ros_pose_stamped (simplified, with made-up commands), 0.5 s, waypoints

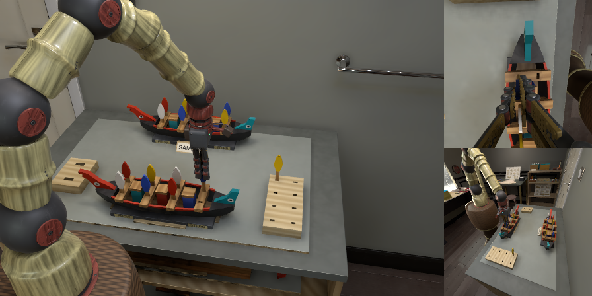R 496 -235 169, -1 0 -100, -100 2 1, 6. Base. Camera -439 -461 966, 79 14 -59, 16 -99 -1
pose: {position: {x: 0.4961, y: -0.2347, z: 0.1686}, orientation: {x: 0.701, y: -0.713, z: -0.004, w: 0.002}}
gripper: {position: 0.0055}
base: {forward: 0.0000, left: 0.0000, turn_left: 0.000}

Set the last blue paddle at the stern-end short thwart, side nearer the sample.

pose: {position: {x: 0.4959, y: -0.2347, z: 0.1551}, orientation: {x: 0.701, y: -0.713, z: -0.004, w: 0.002}}
gripper: {position: 0.0000}
